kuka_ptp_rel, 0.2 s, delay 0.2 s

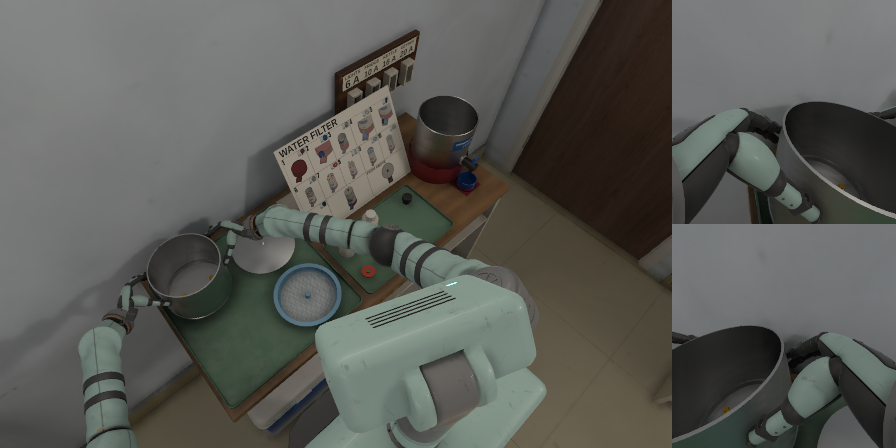R joints 55 19 -45 49 95 -29 30, 640 7 925, -1 82 -58, 100 2 0, 81, tips 10 -12 102, 17 88 104, 3 81 105. L joints 45 35 -34 55 115 -41 14, 635 171 925, 2 -82 -57, -100 -3 0, 81, tips 10 13 102, 16 -90 104, 3 -84 106. Torso joints 323. Base. Camera 18 125 1870, 42 -36 -83, -65 -76 0

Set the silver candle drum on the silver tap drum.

R: PTP_REL {A1 0.47, A2 1.29, A3 -1.16, A4 2.29, A5 -1.93, A6 0.01, A7 3.98}
R: GRIP(65.7)
L: PTP_REL {A1 0.14, A2 1.31, A3 -0.81, A4 2.21, A5 -0.89, A6 0.45, A7 2.49}
L: GRIP(72.4)
